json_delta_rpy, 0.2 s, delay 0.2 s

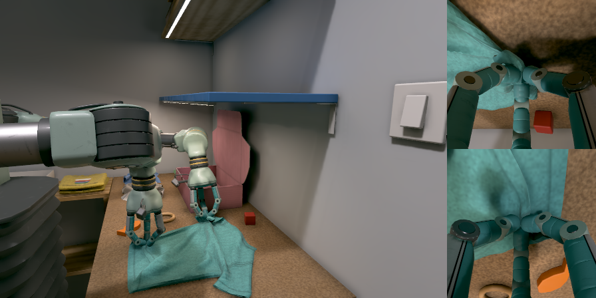R 424 83 13, 0 0 -100, -85 53 0, 2, tips 0 -10 144, 8 4 143, -8 4 143. L 605 181 30, 10 -28 -96, -5 96 -28, 3, tips 0 9 144, 8 -4 143, -9 -5 144. Base. Camera 465 -637 385, 23 96 -17, 97 -23 1

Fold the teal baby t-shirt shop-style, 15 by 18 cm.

{"right": {"position": {"x": -0.6, "y": 1.8, "z": 6.5}, "grip": 0.07}, "left": {"grip": 0.06}}
